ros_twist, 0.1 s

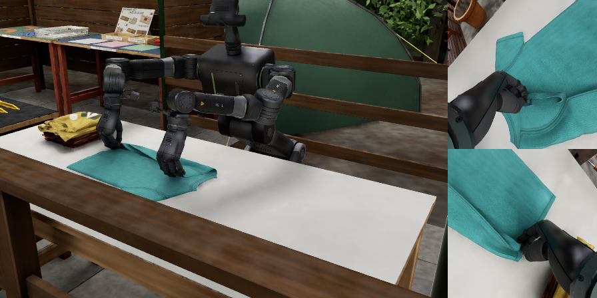R 605 -151 24, -44 0 -90, 90 0 -44, 0, tips 13 54 118, 25 52 124, 3 58 126, -13 50 122, -27 52 110. L 686 162 28, -37 0 -93, -93 0 37, 0, tips 19 -48 121, 24 -59 127, 5 -50 123, -13 -49 122, -28 -51 110. Base. Camera 1673 985 600, -78 -51 -36, -55 84 1

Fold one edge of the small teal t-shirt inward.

right_twist: {linear: {x: 0.000, y: 0.000, z: 0.000}, angular: {x: 0.00, y: 0.00, z: 0.00}}
right_gripper: {position: 0.000}
right_thumb: {thumb_x: -0.020, thumb_y: -0.170, thumb_z: 0.080}
right_index: {index_x: 0.010, index_y: 0.090, index_z: 0.030}
right_middle: {middle_x: 0.000, middle_y: 0.070, middle_z: 0.020}
right_ring: {ring_x: 0.000, ring_y: 0.040, ring_z: 0.000}
right_little: {little_x: 0.000, little_y: 0.030, little_z: 0.000}
left_twist: {linear: {x: 0.000, y: 0.000, z: 0.000}, angular: {x: 0.00, y: 0.00, z: 0.00}}
left_gripper: {position: 0.000}
left_thumb: {thumb_x: -0.020, thumb_y: 0.170, thumb_z: 0.080}
left_index: {index_x: 0.000, index_y: -0.110, index_z: 0.040}
left_middle: {middle_x: 0.000, middle_y: -0.060, middle_z: 0.010}
left_ring: {ring_x: 0.000, ring_y: -0.040, ring_z: 0.000}
left_little: {little_x: 0.000, little_y: -0.040, little_z: 0.000}
cmd_vel: {linear: {x: 0.000, y: 0.000}, angular: {z: 0.00}}
